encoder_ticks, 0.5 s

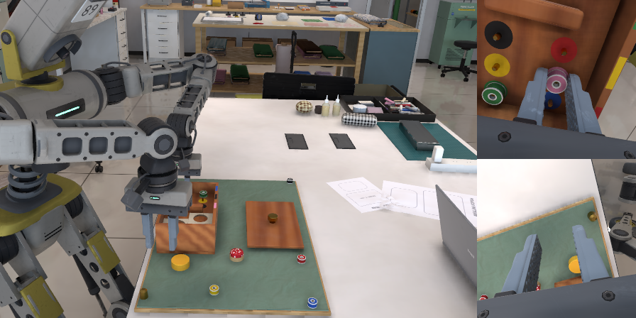R joints 113 36 -111 97 -73 81 -50, 459 -153 203, 0 0 -100, -96 -29 0, 34. L joints 98 61 -117 138 77 -74 13, 284 208 81, 0 0 -100, -91 -41 0, 20. Torso joints 358. Base. Camera 866 -744 693, -36 84 -41, 91 41 3
3331,2454,783,3153,1222,2967,1479,34,3165,2741,711,3623,2925,1211,2196,20,358,0,0,2048

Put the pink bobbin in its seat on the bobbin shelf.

3331,2453,783,3153,1222,2967,1479,34,3162,2741,710,3623,2920,1213,2196,35,358,0,0,2048
